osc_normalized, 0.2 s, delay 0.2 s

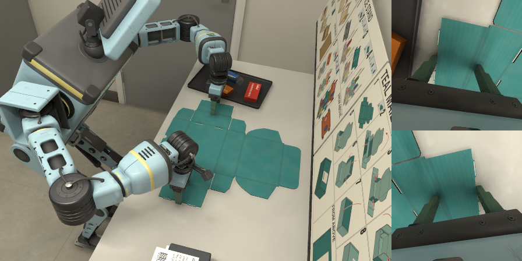R 523 -229 15, 1 5 -100, -2 -100 -5, 78. L 527 224 15, 0 -5 -100, -1 -100 5, 78. Base. Camera 702 -869 893, -17 71 -68, 96 26 4

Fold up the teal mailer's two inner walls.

[-0.001, 0.008, 0.074, 0.032, -0.003, -0.008, -0.38, 0.001, -0.008, 0.075, -0.040, 0.005, 0.011, -0.38, 0.000, 0.000, 0.000]
